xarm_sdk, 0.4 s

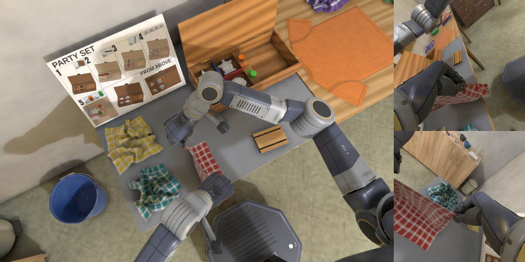R 528 122 174, -6 4 -100, -11 99 5, 0, tips 14 42 126, 25 50 126, 5 50 127, -10 43 56, -22 42 51. L 330 95 174, 6 -4 -100, -14 99 -5, 0, tips 15 -41 125, 24 -50 126, 7 -50 127, -10 -43 56, -22 -42 51. Base. Camera 303 173 946, 29 -14 -95, -47 -88 -1
right.set_servo_cartesian([527.9, 122.3, 173.8, 177.1, -2.9, -173.4])
right.set_gripper_position(0)
right.move_thumb(14.5, 41.8, 125.8)
right.move_index(25.3, 49.7, 125.5)
right.move_middle(5.3, 49.8, 127.0)
right.move_ring(-9.8, 42.8, 56.0)
right.move_little(-21.8, 41.5, 50.9)
left.set_servo_cartesian([329.6, 95.0, 173.7, -177.2, 3.2, -171.5])
left.set_gripper_position(0)
left.move_thumb(14.9, -41.0, 125.2)
left.move_index(23.7, -50.3, 125.7)
left.move_middle(6.8, -49.7, 126.5)
left.move_ring(-9.7, -42.9, 55.9)
left.move_little(-21.8, -41.7, 50.9)
base.move(0.0, 0.0, 0.0)

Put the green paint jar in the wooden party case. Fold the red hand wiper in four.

right.set_servo_cartesian([534.7, 89.4, 202.4, 177.2, -2.9, -174.3])
right.set_gripper_position(4)
right.move_thumb(17.0, 61.7, 118.4)
right.move_index(21.6, 40.8, 121.9)
right.move_middle(5.0, 39.3, 121.6)
right.move_ring(-9.9, 43.1, 55.8)
right.move_little(-21.0, 40.7, 51.5)
left.set_servo_cartesian([336.0, 67.2, 202.4, -177.3, 3.0, -172.4])
left.move_thumb(16.8, -58.7, 118.7)
left.move_index(21.1, -41.2, 122.7)
left.move_middle(4.9, -40.8, 121.5)
left.move_ring(-9.8, -43.1, 55.7)
left.move_little(-21.5, -41.7, 50.9)
base.move(-0.1, 0.1, 0.0)
